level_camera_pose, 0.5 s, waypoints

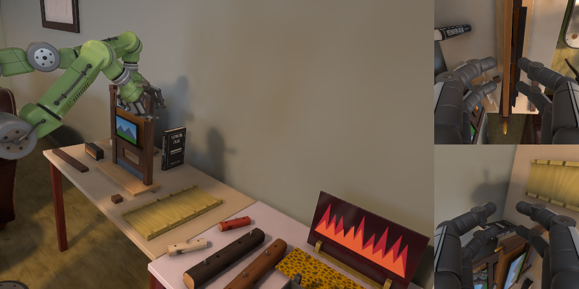R -183 246 938, 57 68 46, -31 70 -65, 24, tips 18 -20 146, 18 20 147, -18 20 147, -18 -20 147. L -335 301 1171, 1 100 1, -69 2 -73, 27, tips 19 22 147, 18 -21 147, -18 -21 146, -18 21 147. Base. Camera 627, 4 35 94, 99 -11 0
R454561485557568546469570435024t500500500i500500500m500500500r500500500 L416575543501600501431502427027t500500500i500500500m500500500r500500500 B500500500

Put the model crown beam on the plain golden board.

L414574543502600502432503427035t500505500i500495500m500494500r500506500
